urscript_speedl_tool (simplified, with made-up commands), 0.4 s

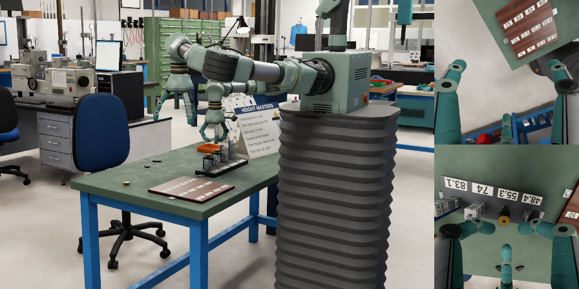R -5 466 2152, 0 100 0, -78 1 -62, 41, tips 0 -29 132, 25 14 133, -24 14 132. L -125 279 1693, 0 100 0, 53 0 85, 142, tips 0 82 147, 71 -41 147, -71 -41 147. Base. Camera 582, 0 22 98, 100 -1 0

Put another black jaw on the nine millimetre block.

right: speedl(in_tool([0.000, 0.000, 0.000, 0.00, 0.00, 0.00]), a=5)
right: rq_move(182)
right: set_thumb([0.000, 0.000, 0.000])
right: set_index([0.000, 0.000, 0.000])
right: set_middle([0.000, 0.000, 0.000])
left: speedl(in_tool([-0.001, 0.000, 0.000, 0.00, 0.00, 0.00]), a=5)
left: rq_move(0)
left: set_thumb([0.000, 0.000, 0.000])
left: set_index([0.000, 0.000, 0.000])
left: set_middle([0.000, 0.000, 0.000])
set_base([0.004, -0.018, 0.261])
